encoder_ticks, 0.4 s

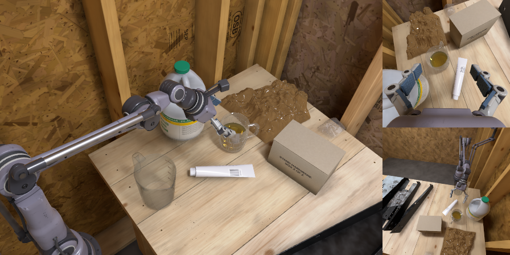R joints 38 2 103 -18 50 -145, 395 -381 214, 36 -58 -73, -90 -43 -10, 106. Camera -277 -360 983, 63 7 -77, 13 -99 1
2481,2076,3219,1843,2620,399,106

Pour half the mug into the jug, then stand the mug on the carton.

2502,2153,3339,1918,2552,195,106
